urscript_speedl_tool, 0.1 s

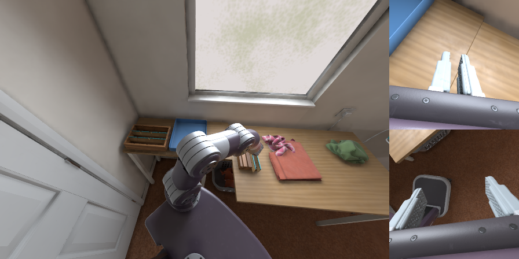R 436 510 -98, 17 92 34, 87 2 -49, 94. L 256 694 516, -19 63 75, 97 0 25, 16. Base. Head 47 50. Camera 842, 0 76 65, 100 0 0

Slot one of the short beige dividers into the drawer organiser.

speedl(in_tool([0.000, 0.000, 0.000, 0.00, 0.00, 0.00]), a=5) # right
rq_move(0) # right
speedl(in_tool([-0.111, 0.170, -0.147, -0.37, 0.00, 0.34]), a=5) # left
rq_move(212) # left
set_base([0.000, 0.000, 0.00])
set_head([0.00, 0.00])
